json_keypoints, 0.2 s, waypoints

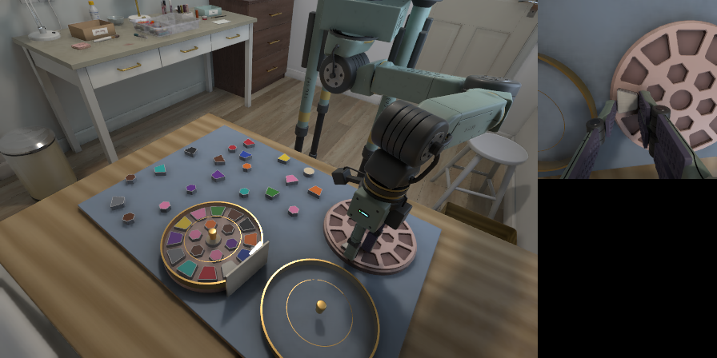R 699 200 827, 0 0 -100, -95 31 0, 28. Base. Camera 1068 176 1257, -68 -32 -66, -47 88 7
{"arm": {"points": [698.7, 199.8, 947.2, 721.7, 192.6, 827.2, 675.6, 207.3, 827.3]}, "base": [0.0, 0.0, 0.000]}

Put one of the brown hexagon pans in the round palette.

{"arm": {"points": [699.3, 199.1, 960.2, 722.3, 191.8, 840.2, 676.2, 206.6, 840.2]}, "base": [-0.1, 0.2, 0.000]}
